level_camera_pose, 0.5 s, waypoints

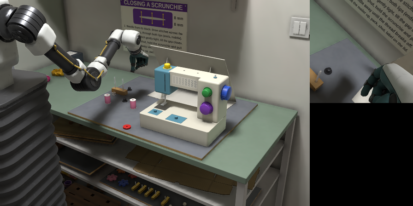R -110 601 1669, -9 100 2, 33 1 94, 10, tips 17 28 106, 18 62 107, 7 44 74, -10 40 66, -22 40 59. Base. Camera 1570, -1 42 91, 100 2 0
R473650667491600502533501594010t500500500i500500500m500500500r500500500l500500500 B500500500

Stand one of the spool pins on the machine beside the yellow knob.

R440666692499600506491494599008t500503500i500501501m499500501r500501500
